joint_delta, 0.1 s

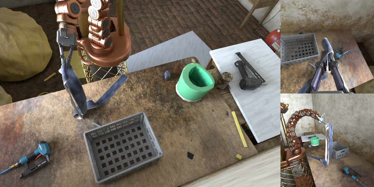R joints 50 -5 -16 23 56 19 130, 524 -211 626, 71 -33 -62, -21 -94 26, 2. Torso joints 630. Camera 1072 -103 1236, -46 20 -87, 34 94 4

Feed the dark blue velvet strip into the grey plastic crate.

R486500509486499504486498
